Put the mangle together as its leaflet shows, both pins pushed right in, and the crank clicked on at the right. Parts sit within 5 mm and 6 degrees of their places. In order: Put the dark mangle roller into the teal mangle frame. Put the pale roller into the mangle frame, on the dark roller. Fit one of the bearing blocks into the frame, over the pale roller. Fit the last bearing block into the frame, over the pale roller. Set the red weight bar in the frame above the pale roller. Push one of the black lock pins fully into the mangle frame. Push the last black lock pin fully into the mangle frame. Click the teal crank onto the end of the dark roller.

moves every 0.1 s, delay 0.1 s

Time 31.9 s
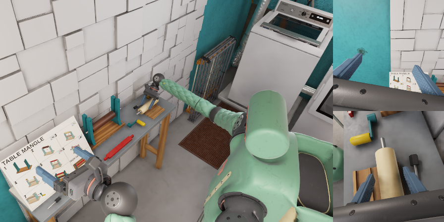C542 R502818607464579450419500558063e621778556 L447652361417507555555525580110e510703219

R500503498
hold
hold
hold
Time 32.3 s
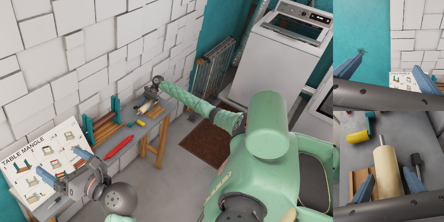C542 R501821606464579450419500558063e620778555 L447652361417507555555525580110e510703219

R501498499500500500460
R501498499500500500460
R501498499500500500460
R501498499500500500460
R501498499500500500490
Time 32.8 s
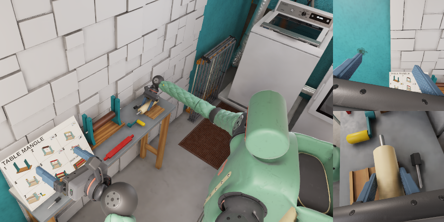C542 R501821606464579450419501558048e620778555 L447652361417507555555525580110e510703219

R501498499500500500490
R501491499500500500490
R501480499
R500467498e498494505
R501456495e499492506
R500453489e501492505
